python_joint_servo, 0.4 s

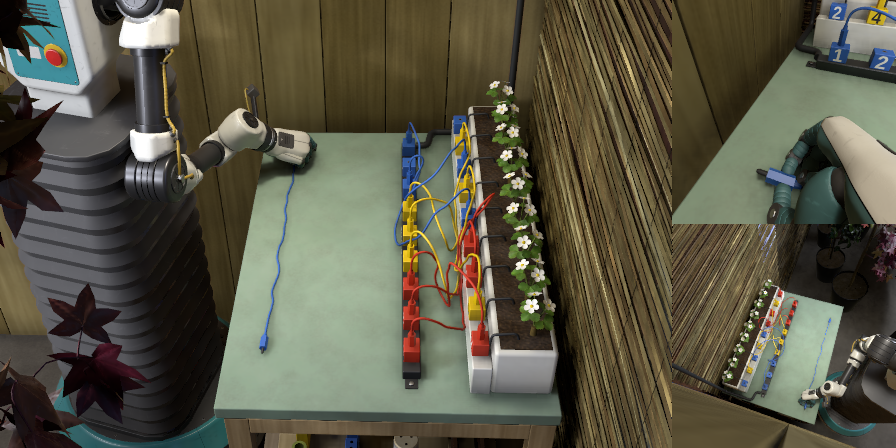R joints -30 5 102 -42 -41 115, 308 -320 -3, 53 15 -83, 28 -96 1, 1, tips 18 34 105, 19 56 106, 6 43 71, -10 40 64, -21 39 57. Torso joints 439. Base. Camera -1282 -989 1242, 71 26 -65, 31 -95 -4
arm.servo_j([-0.522, 0.088, 1.777, -0.737, -0.708, 2.000])
arm.gripper.move(0.001)
arm.move_thumb(0.018, 0.034, 0.105)
arm.move_index(0.019, 0.056, 0.106)
arm.move_middle(0.006, 0.043, 0.071)
arm.move_ring(-0.010, 0.040, 0.064)
arm.move_little(-0.021, 0.039, 0.057)
torso.move(0.439)
base.move(0.000, 0.000, 0.000)

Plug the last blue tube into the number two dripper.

arm.servo_j([-0.547, 0.094, 1.828, -0.711, -0.726, 1.984])
arm.move_thumb(0.021, 0.056, 0.092)
arm.move_index(0.023, 0.036, 0.093)
arm.move_middle(0.006, 0.043, 0.066)
arm.move_ring(-0.010, 0.041, 0.059)
arm.move_little(-0.021, 0.040, 0.053)
